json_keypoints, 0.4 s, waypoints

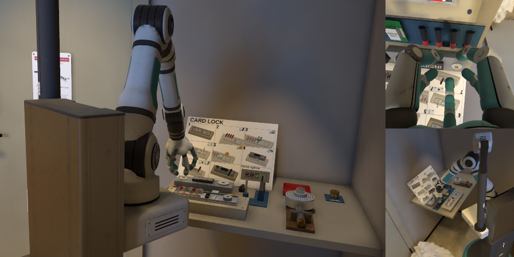R 513 295 105, 35 13 -93, 29 93 24, 45, tips 0 -31 147, 29 -9 147, 18 25 147, -18 24 146, -29 -9 147. Base. Camera -437 -701 528, 70 69 -19, 71 -70 5
{"arm": {"points": [471.2, 279.1, 216.0, 503.6, 264.9, 96.9, 522.4, 324.9, 112.5], "thumb": [0.0, -30.6, 146.6], "index": [29.2, -9.3, 146.9], "middle": [17.8, 24.8, 146.6], "ring": [-17.7, 24.3, 146.1], "little": [-29.2, -9.3, 146.9]}, "base": [0.0, 0.0, 0.000]}

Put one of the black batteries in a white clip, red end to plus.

{"arm": {"points": [463.1, 310.3, 179.7, 496.4, 307.6, 60.0, 517.6, 364.6, 82.1], "thumb": [0.0, -30.4, 146.1], "index": [29.1, -9.5, 146.1], "middle": [17.9, 24.6, 146.1], "ring": [-18.0, 24.5, 146.3], "little": [-29.1, -9.5, 146.1]}, "base": [0.4, -0.4, 0.000]}
